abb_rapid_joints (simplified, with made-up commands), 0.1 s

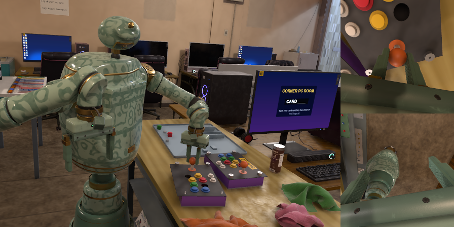R joints -41 77 70 131 158 -147 114, 274 -436 1111, 0 1 -100, -40 -92 -1, 110. L joints 66 29 -74 111 109 -124 -150, 399 92 933, 0 0 -100, -100 1 0, 29. Torso joints 361. Base. Camera 742 -1028 1463, -37 89 -27, 91 40 7
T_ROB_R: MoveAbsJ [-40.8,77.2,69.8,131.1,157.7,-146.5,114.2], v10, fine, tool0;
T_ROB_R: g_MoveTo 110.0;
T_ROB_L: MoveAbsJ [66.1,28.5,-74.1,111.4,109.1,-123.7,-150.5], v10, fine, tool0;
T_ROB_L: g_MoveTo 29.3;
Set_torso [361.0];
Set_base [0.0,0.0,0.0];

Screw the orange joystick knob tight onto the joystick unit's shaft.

T_ROB_R: MoveAbsJ [-40.8,77.3,69.8,131.1,157.7,-146.5,114.1], v10, fine, tool0;
T_ROB_L: MoveAbsJ [64.4,28.4,-72.5,111.6,108.5,-125.2,-165.8], v80, fine, tool0;
T_ROB_L: g_MoveTo 1.3;
